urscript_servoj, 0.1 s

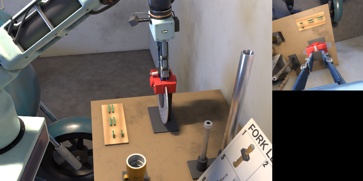R joints -96 -51 -119 94 -53 64 70, 413 -391 223, 1 -8 -100, 98 21 0, 33. Torso joints 401. Base. Camera -498 -380 810, 80 7 -60, 8 -100 -1
servoj([-1.6798, -0.8941, -2.0794, 1.6320, -0.9287, 1.1152, 1.2189])
rq_move(195)
set_torso([0.401])
set_base([0.000, 0.000, 0.0000])

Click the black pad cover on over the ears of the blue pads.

servoj([-1.6812, -0.8956, -2.0804, 1.6306, -0.9294, 1.1155, 1.2189])
rq_move(166)
set_base([0.000, 0.000, -0.0001])
